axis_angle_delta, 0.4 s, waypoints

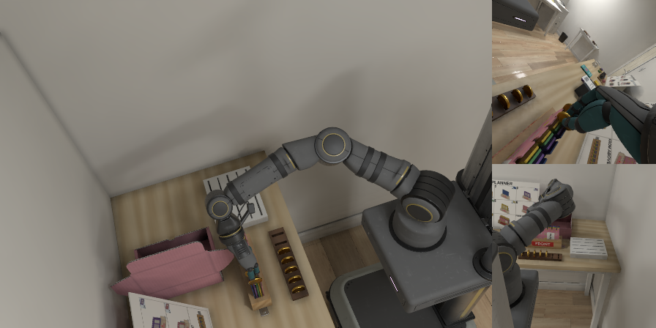R 520 -26 948, -1 5 -100, -16 99 5, 2, tips 15 32 105, 17 48 105, 3 45 105. Base. Camera 544 518 2195, -7 -57 -82, -95 28 -12

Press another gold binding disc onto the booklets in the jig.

position: 0.0 0.1 0.0; rotation: 0.12 0.00 -0.99 4.7; gripper: 1.0; thumb: 0.0 -0.3 -0.1; index: 0.0 0.3 0.0; middle: 0.0 0.6 0.0
base: 0.0 0.0 0.0
